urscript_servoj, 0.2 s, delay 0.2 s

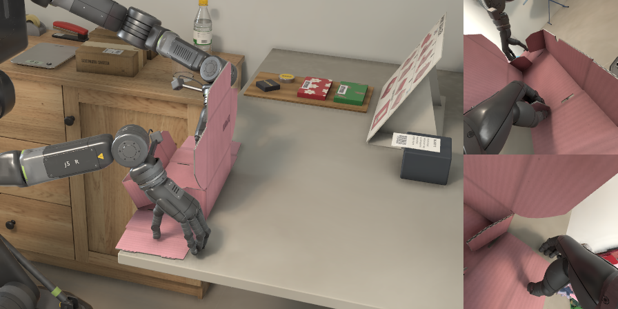R joints 38 21 -28 77 23 -72 18, 579 -213 858, -8 -1 -100, 100 6 -8, 71, tips 15 4 124, 21 90 125, 4 90 125, -13 90 122, -28 92 108. L joints 57 29 -64 65 92 -61 -66, 536 116 857, 9 -1 -100, -8 100 -2, 0, tips 16 -41 124, 21 -54 124, 4 -53 125, -13 -52 121, -24 -50 109. Torso joints 362. Base. Camera 997 -1363 1680, -23 86 -46, 96 28 4
servoj([0.6573, 0.3628, -0.4945, 1.3459, 0.4088, -1.2642, 0.3211]) # right
rq_move(67) # right
set_thumb([0.015, 0.004, 0.124]) # right
set_index([0.021, 0.090, 0.125]) # right
set_middle([0.004, 0.090, 0.125]) # right
set_ring([-0.013, 0.090, 0.122]) # right
set_little([-0.028, 0.092, 0.108]) # right
servoj([0.9872, 0.4994, -1.1148, 1.1382, 1.6042, -1.0677, -1.1480]) # left
rq_move(255) # left
set_thumb([0.016, -0.041, 0.124]) # left
set_index([0.021, -0.054, 0.124]) # left
set_middle([0.004, -0.053, 0.125]) # left
set_ring([-0.013, -0.052, 0.121]) # left
set_little([-0.024, -0.050, 0.109]) # left
set_torso([0.362])
set_base([0.000, 0.000, 0.0000])

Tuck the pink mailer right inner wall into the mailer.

servoj([0.5852, 0.3997, -0.4845, 1.4664, 0.4038, -1.3019, 0.3541]) # right
rq_move(68) # right
set_index([0.021, 0.089, 0.125]) # right
set_little([-0.028, 0.092, 0.109]) # right
servoj([0.9732, 0.4743, -1.1209, 1.0737, 1.6092, -1.0678, -1.1837]) # left
set_thumb([0.017, -0.057, 0.118]) # left
set_index([0.020, -0.046, 0.122]) # left
set_middle([0.005, -0.046, 0.123]) # left
set_ring([-0.013, -0.051, 0.120]) # left
set_little([-0.028, -0.050, 0.109]) # left
set_base([0.000, 0.000, 0.0001])
